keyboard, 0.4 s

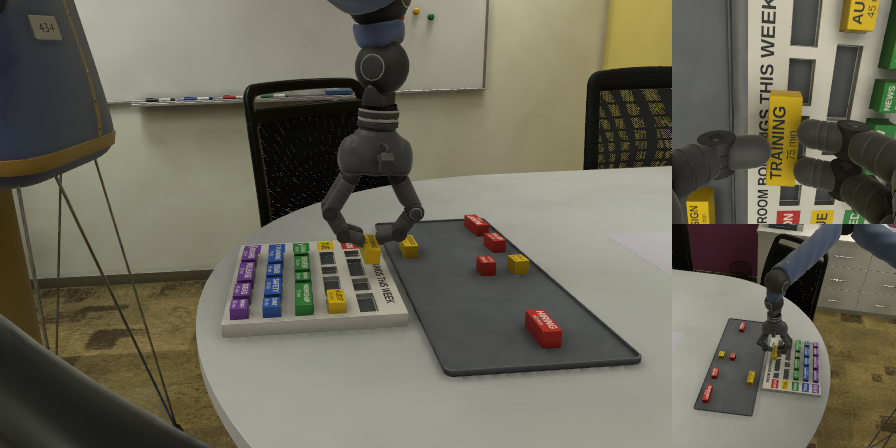R 43 285 830, -8 100 2, -99 -8 -8, 17, tips 0 -21 159, 15 18 160, -15 18 160. Base. Camera 359, -1 29 96, 100 3 0

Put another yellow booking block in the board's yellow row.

> a47 f6 s35 j1 x15
